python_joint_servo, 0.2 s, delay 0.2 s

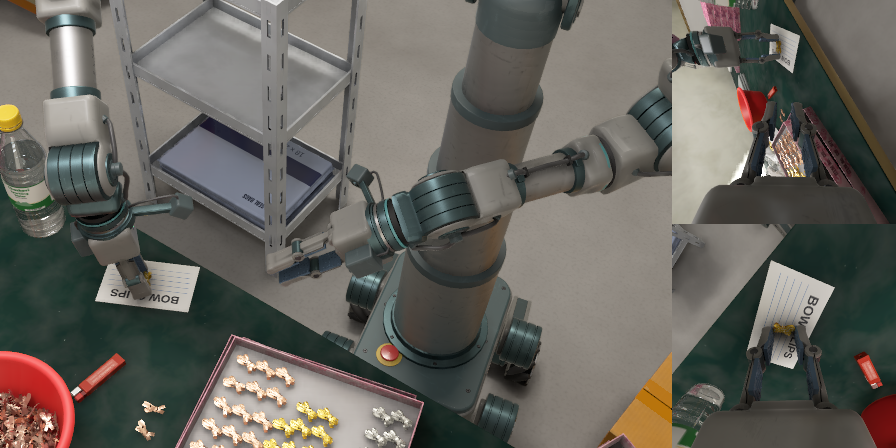R joints 33 58 -72 86 -108 58 -103, 351 -371 21, -10 13 -99, 78 63 0, 28. L joints -7 2 -45 97 22 -37 59, 310 -172 106, 38 -76 -53, -24 47 -85, 18. Torso joints 513. Camera 866 79 936, -60 -20 -77, -38 92 6
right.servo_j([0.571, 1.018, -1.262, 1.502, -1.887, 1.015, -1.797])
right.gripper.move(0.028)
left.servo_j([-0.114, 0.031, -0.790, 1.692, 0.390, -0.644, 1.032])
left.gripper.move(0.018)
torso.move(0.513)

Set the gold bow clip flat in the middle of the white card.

right.servo_j([0.571, 1.018, -1.261, 1.498, -1.882, 1.015, -1.802])
right.gripper.move(0.041)
